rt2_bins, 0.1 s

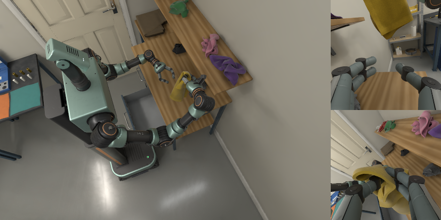R 556 -63 1305, 8 92 -38, 79 -29 -54, 0, tips 0 -7 146, 12 6 147, -12 9 147. L 519 133 1051, 30 -94 -17, -92 -24 -30, 37, tips 0 27 145, 12 -26 147, -12 -27 147. Base. Camera 277 -608 2148, 10 43 -90, 93 -35 -6

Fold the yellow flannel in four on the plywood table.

0 128 128 128 128 140 123 255 128 128 128 128 128 128 128 128 128 128 128 128 128 128 128 181 128 128 128 128 128 128 128 128 128 128 128 128
